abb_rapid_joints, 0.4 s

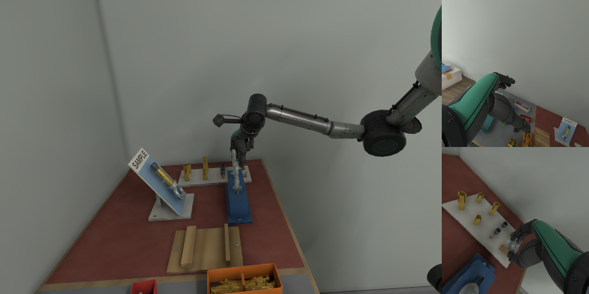R joints 10 33 13 96 -4 -93 65, 437 -549 63, 3 -2 -100, 19 -98 3, 23, tips 15 29 124, 24 67 125, 6 67 125, -10 42 56, -22 41 51. L joints 100 52 -38 131 71 -102 117, 394 118 569, 49 -63 -60, -82 -56 -8, 96, tips 15 12 123, 21 -106 124, 4 -106 125, -13 -107 122, -28 -104 102. Torso joints 308. Base. Camera 531 255 398, -4 -94 -33, -100 7 -7
T_ROB_R: MoveAbsJ [9.8,33.2,13.0,96.4,-3.7,-92.6,65.0], vmax, fine, tool0;
T_ROB_R: g_MoveTo 22.7;
T_ROB_R: Set_thumb [15.2,29.3,123.6];
T_ROB_R: Set_index [23.7,67.1,125.2];
T_ROB_R: Set_middle [5.9,66.8,124.5];
T_ROB_R: Set_ring [-9.8,42.0,56.1];
T_ROB_R: Set_little [-21.7,41.3,51.2];
T_ROB_L: MoveAbsJ [99.6,52.4,-37.6,130.8,70.7,-101.9,116.9], vmax, fine, tool0;
T_ROB_L: g_MoveTo 96.0;
T_ROB_L: Set_thumb [15.0,12.0,123.1];
T_ROB_L: Set_index [21.1,-105.7,124.2];
T_ROB_L: Set_middle [4.0,-106.2,125.3];
T_ROB_L: Set_ring [-12.6,-106.9,121.5];
T_ROB_L: Set_little [-28.1,-104.4,102.2];
Set_torso [308.0];
Set_base [0.0,0.0,0.0];

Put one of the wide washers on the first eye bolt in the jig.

T_ROB_R: MoveAbsJ [7.8,32.9,13.8,112.9,-9.7,-96.9,68.6], vmax, fine, tool0;
T_ROB_R: g_MoveTo 8.2;
T_ROB_R: Set_thumb [16.1,36.3,121.8];
T_ROB_R: Set_index [22.8,63.1,124.0];
T_ROB_R: Set_middle [5.9,63.8,123.6];
T_ROB_R: Set_ring [-10.6,43.5,55.5];
T_ROB_R: Set_little [-21.4,41.4,51.2];
Set_base [0.0,-0.1,0.0];
